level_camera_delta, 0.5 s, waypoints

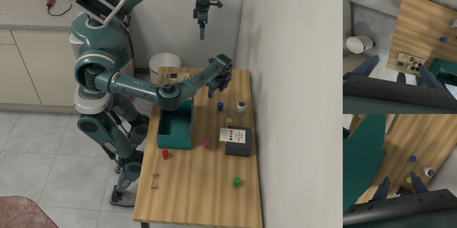R 176 1152 1186, -7 98 17, 80 -5 60, 55. L 127 1048 1535, 0 100 0, -3 0 -100, 110. Base. Camera 1346, -2 74 68, 100 3 0

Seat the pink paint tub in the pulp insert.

R488551362504471509500 L500500500
